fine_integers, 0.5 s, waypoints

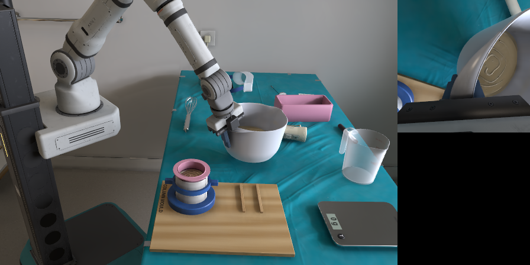R 352 -483 114, 34 -2 -94, 94 -7 34, 24. Base. Camera -373 -1160 701, 57 66 -49, 76 -65 2
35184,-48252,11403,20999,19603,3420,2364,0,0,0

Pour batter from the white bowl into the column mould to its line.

36176,-49032,7905,20384,19576,3807,46,5,0,0
